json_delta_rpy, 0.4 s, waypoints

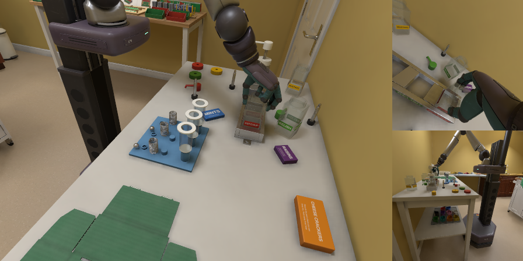R 623 -126 965, -1 2 -100, 100 2 -1, 51, tips 15 14 124, 23 80 125, 6 80 125, -10 43 56, -22 42 51. Base. Camera 582 -708 1289, -18 76 -63, 96 28 7

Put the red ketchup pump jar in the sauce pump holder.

{"arm": {"position": {"x": -0.1, "y": -2.0, "z": 3.5}, "rotation": {"roll": 0.0, "pitch": 0.1, "yaw": -0.1}, "grip": 0.37, "thumb": {"thumb_x": 3.7, "thumb_y": 42.3, "thumb_z": -15.0}, "index": {"index_x": -1.8, "index_y": -23.4, "index_z": -5.5}, "middle": {"middle_x": -0.4, "middle_y": -21.9, "middle_z": -6.9}, "ring": {"ring_x": -0.1, "ring_y": 0.1, "ring_z": -0.1}, "little": {"little_x": 0.4, "little_y": 0.0, "little_z": -0.1}}, "base": {"forward": -0.2, "left": 0.2, "turn_left": 0.0}}
